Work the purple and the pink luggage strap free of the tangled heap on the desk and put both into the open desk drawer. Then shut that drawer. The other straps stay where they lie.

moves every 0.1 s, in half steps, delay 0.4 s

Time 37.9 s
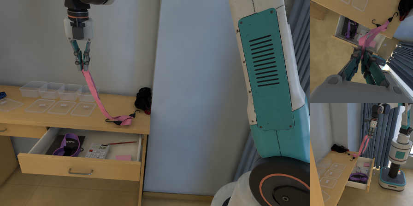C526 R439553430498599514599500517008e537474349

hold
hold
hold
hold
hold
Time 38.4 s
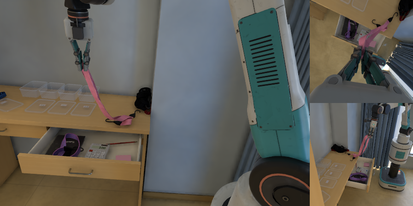C526 R439553430498599514599500517008e537474349

hold
hold
hold
hold
hold
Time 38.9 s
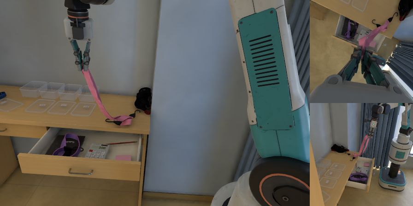C526 R439553430498599514599500517008e537474349

R493480488
R483462475
R477450467
R475446464
R472444463
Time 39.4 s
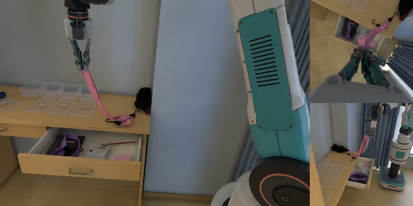C526 R439553430498599514599500517008e537474349

R472444463
R474446462
R475446464
R480454470
R486466478
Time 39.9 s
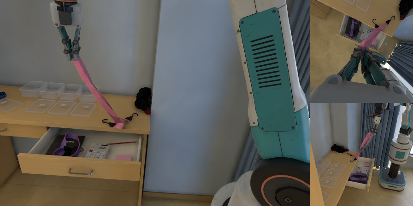C526 R432540422498599514599499517008e536474346

R493482488
hold
hold
hold
hold
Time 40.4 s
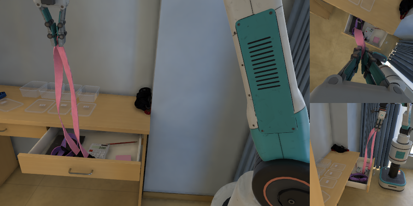C526 R426528413498599514599499517008e533475345

hold
hold
hold
hold
hold
